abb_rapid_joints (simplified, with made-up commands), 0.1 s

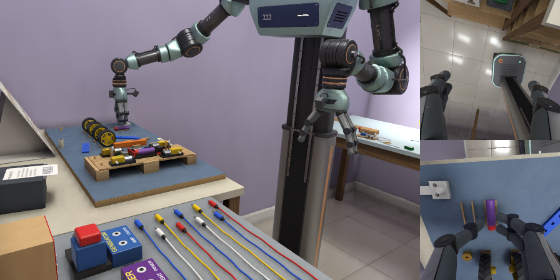R joints 5 51 56 53 -74 -106, 376 -641 64, 1 0 -100, 18 98 0, 19, tips 0 -19 146, 12 18 147, -12 17 147. L joints -28 8 137 7 -109 96, 257 252 148, 0 0 -100, 0 -100 0, 126, tips 0 75 145, 12 -74 147, -12 -74 147. Torso joints 934. Base. Camera 1082 641 379, -68 -69 -27, -72 69 4
T_ROB_R: MoveAbsJ [5.1,50.6,56.3,53.4,-73.6,-106.1], v10, fine, tool0;
T_ROB_R: g_MoveTo 19.0;
T_ROB_R: Set_thumb [0.0,-18.6,145.8];
T_ROB_R: Set_index [11.5,17.8,146.8];
T_ROB_R: Set_middle [-11.5,17.4,146.6];
T_ROB_L: MoveAbsJ [-27.8,8.1,136.9,7.5,-108.5,96.0], v10, fine, tool0;
T_ROB_L: g_MoveTo 126.1;
T_ROB_L: Set_thumb [0.0,75.1,145.5];
T_ROB_L: Set_index [11.5,-74.1,146.5];
T_ROB_L: Set_middle [-11.5,-74.0,146.6];
Set_torso [934.4];
Set_base [0.0,0.0,0.0];

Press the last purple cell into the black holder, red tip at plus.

T_ROB_R: MoveAbsJ [4.8,50.7,56.9,53.4,-73.7,-105.7], v30, fine, tool0;
T_ROB_R: g_MoveTo 18.9;
T_ROB_R: Set_thumb [0.0,-18.0,145.4];
T_ROB_R: Set_index [11.5,17.0,146.8];
T_ROB_R: Set_middle [-11.5,16.7,146.8];
Set_base [0.0,-0.1,0.0];
